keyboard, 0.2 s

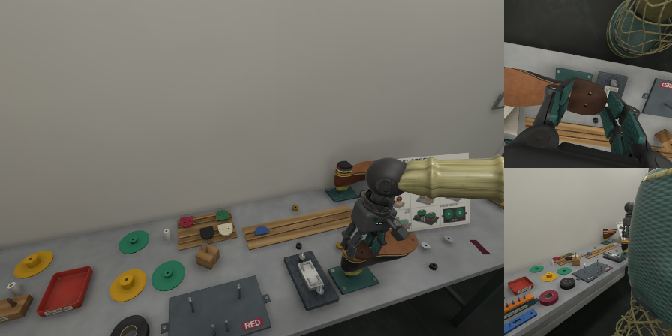R 297 525 414, 0 100 0, -99 0 -15, 58. Base. Camera 737, 0 54 84, 100 0 0

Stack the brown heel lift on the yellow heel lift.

> d14 f2 s5 q4 x8
